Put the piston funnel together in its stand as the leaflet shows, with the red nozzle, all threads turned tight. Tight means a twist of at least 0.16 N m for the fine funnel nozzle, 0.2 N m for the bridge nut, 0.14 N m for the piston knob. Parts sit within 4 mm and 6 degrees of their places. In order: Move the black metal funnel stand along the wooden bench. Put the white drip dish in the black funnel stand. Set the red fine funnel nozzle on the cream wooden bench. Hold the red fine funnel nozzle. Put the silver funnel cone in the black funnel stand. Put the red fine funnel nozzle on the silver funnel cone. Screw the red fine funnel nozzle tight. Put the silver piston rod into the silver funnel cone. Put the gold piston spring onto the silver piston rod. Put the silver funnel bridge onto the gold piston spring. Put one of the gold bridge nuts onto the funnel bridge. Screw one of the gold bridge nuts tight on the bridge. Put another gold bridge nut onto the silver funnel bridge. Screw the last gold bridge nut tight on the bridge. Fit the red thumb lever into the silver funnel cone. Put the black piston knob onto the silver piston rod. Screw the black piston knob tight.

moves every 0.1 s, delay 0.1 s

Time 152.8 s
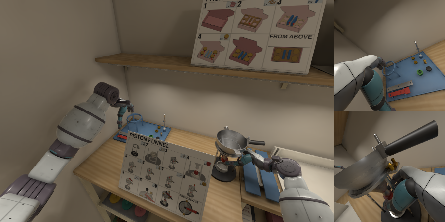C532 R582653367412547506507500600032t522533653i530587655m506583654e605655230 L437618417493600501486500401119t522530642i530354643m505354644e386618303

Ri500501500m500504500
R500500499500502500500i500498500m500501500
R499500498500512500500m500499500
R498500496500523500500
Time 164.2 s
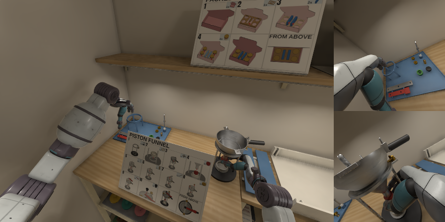C532 R581652366439547564572500570031t521531653i530584655m506582654e575667207 L437618417493600501486500401119t522530642i530354643m505354644e386618303

Rt501508499i499496499m500500499
Rt501511498i499494499m500499499
Rt500507499i500496499
Rt500507499i500495499
Rt501508498
R501500501500496500500t501510498i500494499m500498500e507499503
R502501502499486500500e524495510
R504501504499475500500t501511497i500491498m500496499e544489519
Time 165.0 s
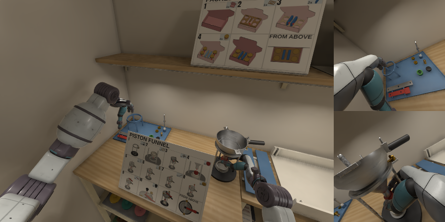C532 R581652366438547562571500571029t522533653i530583655m506581654e576667207 L437618417493600501486500401119t522530642i530354643m505354644e387618303

R505501506500467501500t501512497i499490497e554484530
R505501507500464501500t501513497i499489497m500495498e559478538
R504500506500465501500m500497499e554476542
R504499505500468500500t500514497e543476543
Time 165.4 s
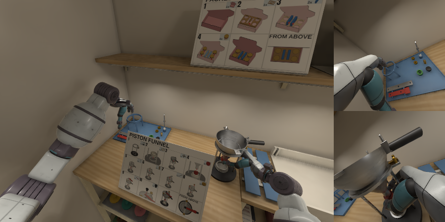C532 R581653367418547532536500593027t522534653i530583654m505580654e595661218 L437618417493600501486500401119t522530642i530354643m505354644e386618303

R503499503500479500500
hold
hold
hold
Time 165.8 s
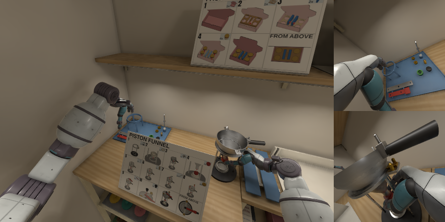C532 R582652367412547506507500600027t522534653i530583654m505580654e606655229 L437618417493600501486500401119t522530642i530354643m505354644e386618303

Rt500510497i500492498
Rt500504499i500496499m500499499
Rt500499500i500499500m500500499
Ri500501500m500501500
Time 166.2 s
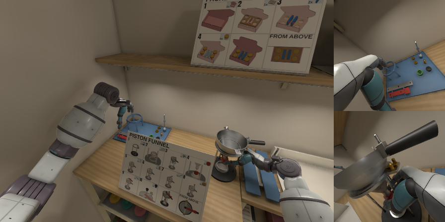C532 R582652367412547506507500600028t522534653i530584655m505580654e607655230 L437618417493600501486500401119t522530642i530354643m505354644e386618303

Rt500499500
Rt500499500i500501500m500501500
Rt500497500i500502500m500503500
Rt500496500i500503500m500504500
Ri500503499m500504500
Ri500501500
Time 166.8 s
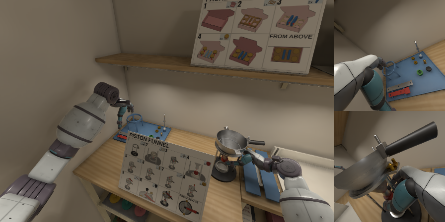C532 R582652367412547506507500600035t522530653i530588655m505584654e607655230 L437618417493600501486500401119t522530642i530354643m505354644e386618303

R500500500500501500500i500499500m501502500
R499500498500510500500
R498501496500522500500
R496501493500530500500
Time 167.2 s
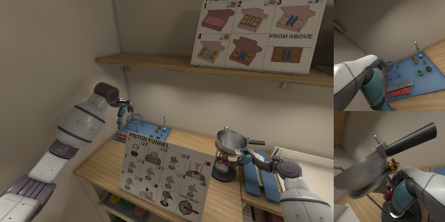C532 R582652367412547510512500599038t522529653i530588655m506587654e606655227 L437618417493600501486500401119t522530642i530354643m505354644e386618303

R495499493500534500500e463518455
R494498494501534500500e448520463
R494500495501533500500e434521474
R495501497501526500500e442516484
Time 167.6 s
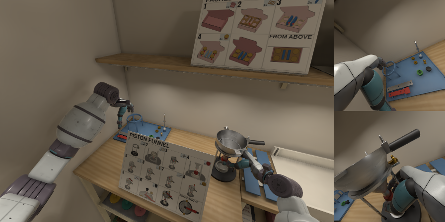C532 R581652367425547546553501585039t522528653i530588655m506587654e591663211 L437618417493600501486500401119t522530642i530354643m505354644e386618304

R497499499501514500500e469507493
hold
R501500500500501500500
R501501500
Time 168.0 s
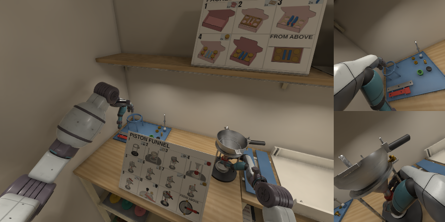C532 R581652366438547563571500570038t522528653i530588655m506587654e576667207 L437618417493600501486500401119t522530642i530354643m505354644e387618303

hold
hold
Rt500501500i500499500
Rt500505500i500495500m500496500
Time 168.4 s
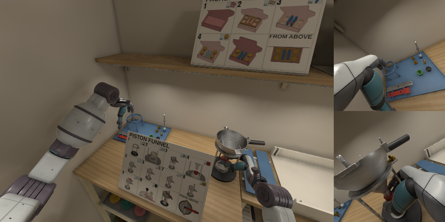C532 R581652366438547563572500570038t522528653i530588655m506587654e575667207 L437618417493600501486500401119t522530642i530354643m505354644e386618303

hold
Rt499504500i500495500m500496500
Rt499504500i500501500m500496501
Rt500499500i500501500m500496501
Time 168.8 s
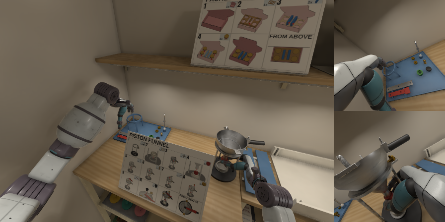C532 R581652366438547563572500570031t522532653i530584655m506584654e575667207 L437618417493600501486500401119t522530642i530354643m505354644e386618303

Rt500501500i500497499m500501500
Rt500506499i500493499m500499499
Rt500509498i500492498
Rt500506498i499495499m500498499
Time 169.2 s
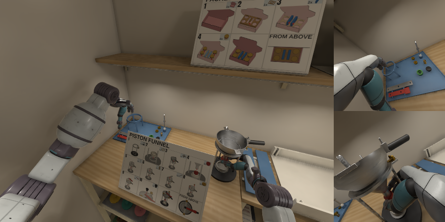C532 R581652366438547563572500570029t522533653i530584655m506583655e575667207 L437618417493600501486500401119t522530642i530354643m505354644e386618303

R500500500500499500500t500507498i499494499m500498499
R501501502500489500500t500508498m500497499e520496506
R503501504500478500500t501509498i500492498e542490515
R505501505499469500500t501510498i500491498m500497499e551485527
R506501506499464500500t501512498i500490498e557480536
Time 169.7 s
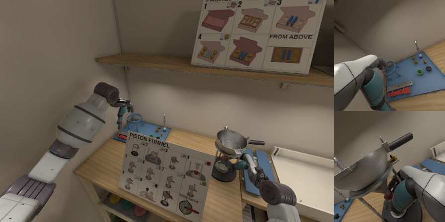C532 R581652367430547554561500579028t521534653i530584655m506582654e583665210 L437618417493600501486500401119t522530642i530354643m505354644e387618304

R505500506500464500500t500513497i500490498m500497499e555476542
R504500506500467500500t500514497i500489498
R503499504500476500500i499489497
hold
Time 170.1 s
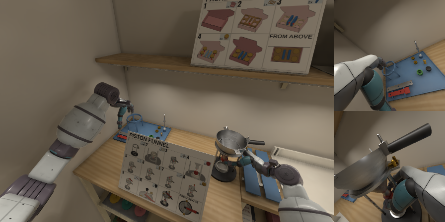C532 R581653367413547515517500599027t522534653i531583655m506581654e604657225 L437618417493600501486500401119t522530642i530354643m505354644e386618303

hold
R500500499500500500500
Rt500512497
Rt500505499i500494499m500499500
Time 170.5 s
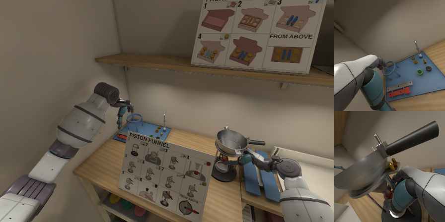C532 R582652367412547506507500600027t522535653i530584655m505581654e607655230 L437618417493600501486500401119t522530642i530354643m505354644e387618303

Rt500499500i500499500m500499500
Ri500501500m500501500
Rt500499500
Ri500501500m500502500
Rt500498500i500501500m500502500
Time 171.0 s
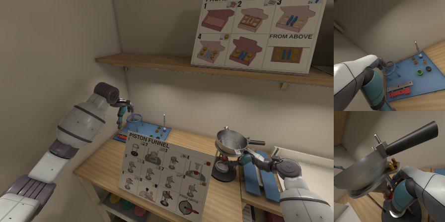C532 R582652367412547506507500600030t522533653i530586655m505582654e607655230 L437618417493600501486500401119t522530642i530354643m505354644e386618303

Rt500496500i500504500m500505500
hold
Ri500502500m500502500
Ri500499499m500501500
R500500499500507500500t500499500
